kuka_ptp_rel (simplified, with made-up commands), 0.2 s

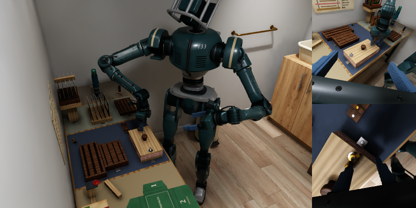R joints 65 52 -101 120 60 -73 -22, 328 -196 71, 0 -1 -100, -99 -11 0, 50. L joints 27 37 -22 103 -77 79 -63, 432 106 264, -4 -91 -42, -100 7 -6, 110. Torso joints 494. Base. Camera 1362 322 980, -77 -32 -55, -38 92 -1

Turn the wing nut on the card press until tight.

R: PTP_REL {A1 0.01, A2 2.90, A3 0.41, A4 -0.55, A5 0.44, A6 1.09, A7 -1.04}
R: GRIP(49.8)
L: PTP_REL {A1 0.01, A2 0.00, A3 -0.03, A4 0.13, A5 -0.07, A6 -0.05, A7 0.11}
